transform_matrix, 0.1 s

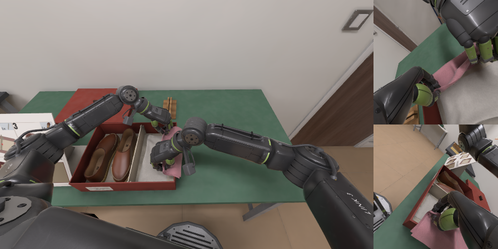R 311 160 92, -1 0 -100, -27 96 0, 0, tips 16 43 122, 21 58 125, 4 59 124, -13 54 121, -28 56 109. L 469 220 92, 0 -1 -100, -26 97 -1, 0, tips 16 -43 122, 21 -56 125, 5 -52 124, -13 -49 121, -27 -51 110. Base. Head 14 49. Camera 99 21 619, 63 16 -76, 25 -97 0
right matrix: -0.962 -0.272 -0.008 0.311 -0.272 0.962 0.002 0.160 0.007 0.005 -1.000 0.092; gripper: 0.000; thumb: 0.016 0.043 0.122; index: 0.021 0.058 0.125; middle: 0.004 0.059 0.124; ring: -0.013 0.054 0.121; little: -0.028 0.056 0.109
left matrix: -0.966 -0.259 -0.002 0.469 -0.259 0.966 -0.015 0.220 0.006 -0.014 -1.000 0.092; gripper: 0.000; thumb: 0.016 -0.043 0.122; index: 0.021 -0.056 0.125; middle: 0.005 -0.052 0.124; ring: -0.013 -0.049 0.121; little: -0.027 -0.051 0.110
base: 0.000 0.000 0.000
head: 0.249 0.860

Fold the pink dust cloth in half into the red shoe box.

right matrix: -0.965 -0.263 -0.007 0.307 -0.263 0.964 0.029 0.179 -0.001 0.029 -1.000 0.070; thumb: 0.017 0.051 0.118; index: 0.020 0.049 0.122; middle: 0.005 0.057 0.124
left matrix: -0.966 -0.259 -0.002 0.464 -0.259 0.966 -0.014 0.240 0.005 -0.013 -1.000 0.068; thumb: 0.016 -0.053 0.118; index: 0.020 -0.046 0.121; middle: 0.004 -0.050 0.123
